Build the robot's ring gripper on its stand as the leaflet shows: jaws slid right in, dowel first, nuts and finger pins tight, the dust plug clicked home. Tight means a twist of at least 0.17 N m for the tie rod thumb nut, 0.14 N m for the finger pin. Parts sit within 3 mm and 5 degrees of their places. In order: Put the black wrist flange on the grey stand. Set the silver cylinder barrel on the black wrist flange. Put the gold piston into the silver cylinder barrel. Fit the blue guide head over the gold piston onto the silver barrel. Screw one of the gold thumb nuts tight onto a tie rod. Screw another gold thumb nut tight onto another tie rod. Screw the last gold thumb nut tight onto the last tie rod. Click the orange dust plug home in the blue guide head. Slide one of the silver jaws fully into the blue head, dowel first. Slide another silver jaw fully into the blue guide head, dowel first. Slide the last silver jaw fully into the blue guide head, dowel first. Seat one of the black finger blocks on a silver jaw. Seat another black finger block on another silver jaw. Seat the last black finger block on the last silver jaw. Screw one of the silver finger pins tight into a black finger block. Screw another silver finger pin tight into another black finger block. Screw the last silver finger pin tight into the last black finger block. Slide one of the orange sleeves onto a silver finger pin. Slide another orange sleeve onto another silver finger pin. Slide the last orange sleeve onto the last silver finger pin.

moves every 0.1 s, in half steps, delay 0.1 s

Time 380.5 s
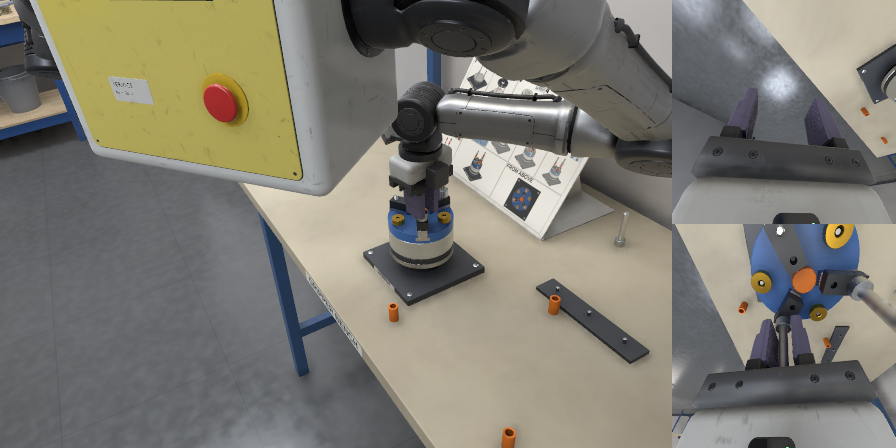C535 R526636442500600501574499567019e596584400 L453622492500600500588500453059e372564490

R500500500500386500500
R500500500500386500500
R500500500500386500500
R501498502500386500500
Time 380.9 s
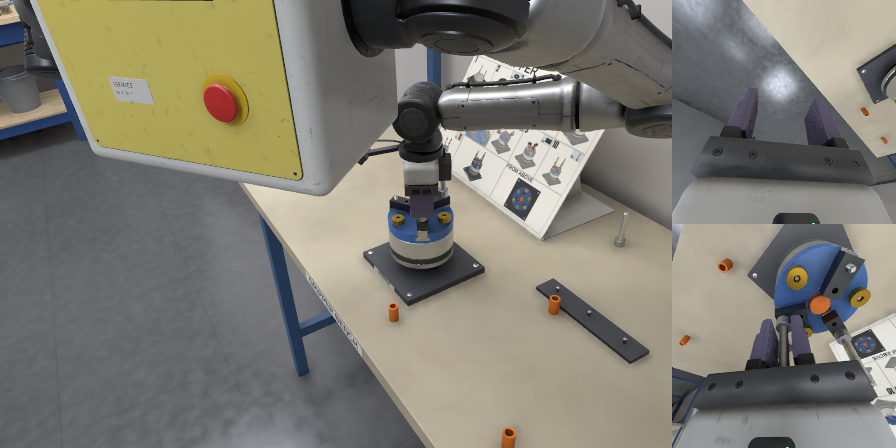C535 R526636442500600501502499600019e599575407 L453622492500600500588500453059e372564490

R500500500499386498500
R497500499499386498500
R498500501500388500500
R500498500498388501500e496450540
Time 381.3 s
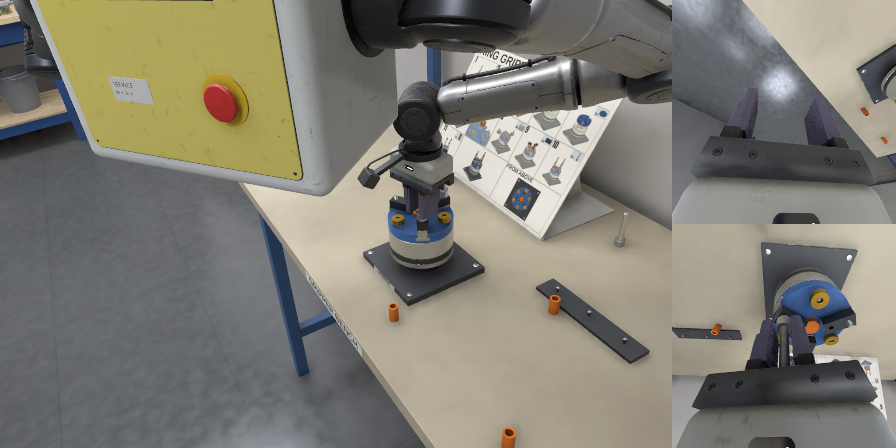C535 R526636442500600501428500569019e599566415 L453622492500600500588500453059e372564490

R502498499500386500500
R501500502500386500500
R500500500500386500500
R500500500500386500500
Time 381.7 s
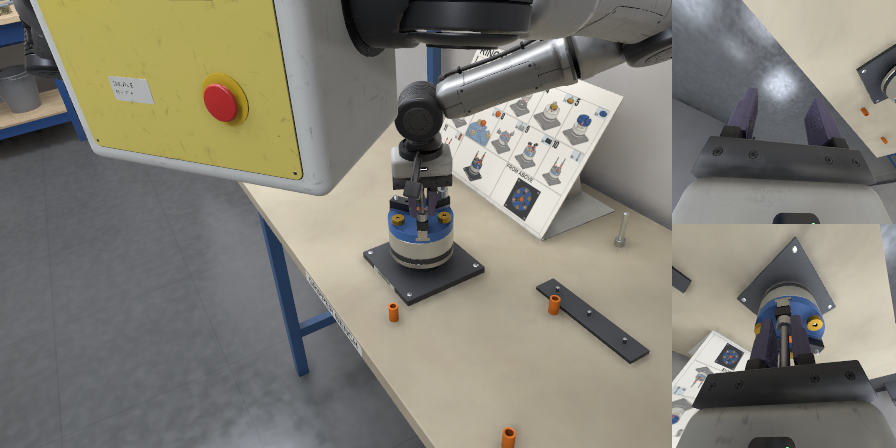C535 R526636442500600500400500495019e598556423 L453622492500600500588500453059e372564490

R500498500500386500500
R500500500500394500481
R500500500500434500500
hold
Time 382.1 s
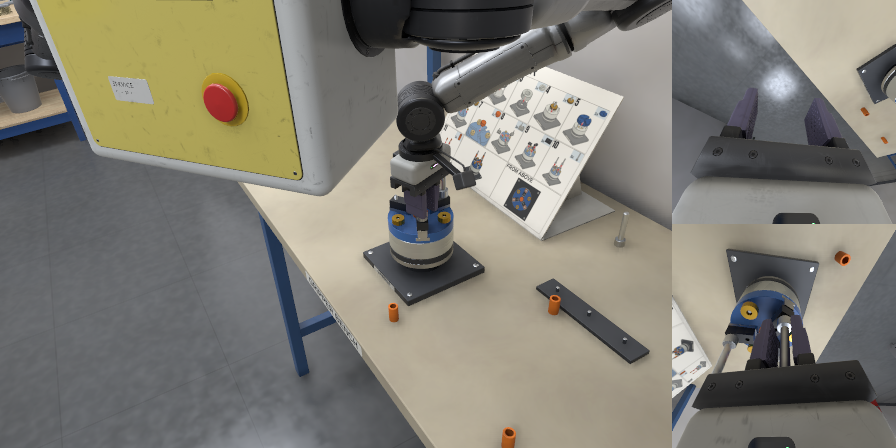C535 R526636442500600500434500425019e594546431 L453622492500600500588500453059e372564490

hold
hold
R501498502500500500500
hold
